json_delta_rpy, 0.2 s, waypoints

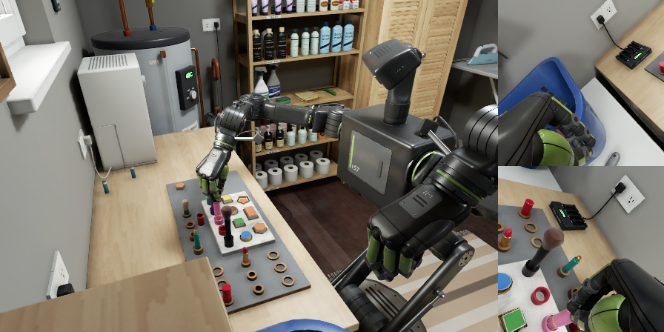R 554 -117 122, 3 1 -100, 86 51 3, 0, tips 14 44 124, 24 51 125, 6 51 125, -10 41 62, -21 39 56. L 475 421 305, 1 1 -100, -98 19 0, 0, tips 15 -41 123, 24 -49 125, 6 -50 125, -10 -41 61, -22 -40 55. Camera 786 659 674, -34 -80 -49, -91 41 -3

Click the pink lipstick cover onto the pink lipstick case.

{"right": {"position": {"x": 0.4, "y": -1.1, "z": -11.7}, "rotation": {"roll": -0.5, "pitch": 1.3, "yaw": 0.0}, "thumb": {"thumb_x": 2.1, "thumb_y": 6.7, "thumb_z": -2.8}, "index": {"index_x": -1.3, "index_y": -4.5, "index_z": -1.8}, "middle": {"middle_x": 0.2, "middle_y": -3.1, "middle_z": -1.8}, "ring": {"ring_x": 0.0, "ring_y": 1.0, "ring_z": -2.0}, "little": {"little_x": -0.1, "little_y": 1.0, "little_z": -1.6}}, "left": {"position": {"x": 3.1, "y": -0.4, "z": -1.0}, "rotation": {"roll": 0.1, "pitch": 0.2, "yaw": 0.0}, "thumb": {"thumb_x": 1.4, "thumb_y": -2.4, "thumb_z": -0.8}, "index": {"index_x": -0.6, "index_y": 0.6, "index_z": -0.6}, "middle": {"middle_x": -0.3, "middle_y": 1.3, "middle_z": -0.8}, "ring": {"ring_x": 0.0, "ring_y": 0.0, "ring_z": 0.1}, "little": {"little_x": 0.4, "little_y": -0.5, "little_z": -0.4}}}
